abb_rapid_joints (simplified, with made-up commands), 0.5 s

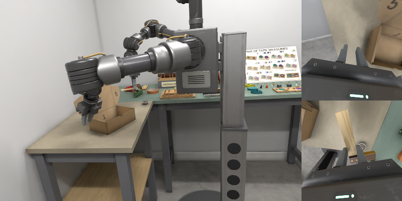R joints 113 32 -120 113 -68 10 -41, 492 -246 1031, 2 -1 -100, 49 -87 2, 27. L joints 87 46 -93 114 -66 -24 -47, 568 249 990, 44 -16 -88, -33 -94 0, 26. Torso joints 795. Base. Camera -28 1085 1365, 28 -91 -30, -96 -27 -10
T_ROB_R: MoveAbsJ [113.0,32.2,-119.5,113.4,-67.6,10.1,-40.7], v10, fine, tool0;
T_ROB_R: g_MoveTo 27.3;
T_ROB_L: MoveAbsJ [86.8,46.0,-92.6,113.8,-66.3,-24.4,-46.6], v10, fine, tool0;
T_ROB_L: g_MoveTo 26.0;
Set_torso [795.4];
Set_base [0.0,0.0,0.0];

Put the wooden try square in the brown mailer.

T_ROB_R: MoveAbsJ [117.0,18.3,-113.8,114.6,-66.9,16.6,-51.1], v300, fine, tool0;
T_ROB_R: g_MoveTo 24.6;
T_ROB_L: MoveAbsJ [86.8,45.9,-92.6,113.7,-66.3,-24.4,-46.7], v10, fine, tool0;
Set_base [0.1,0.0,0.0];
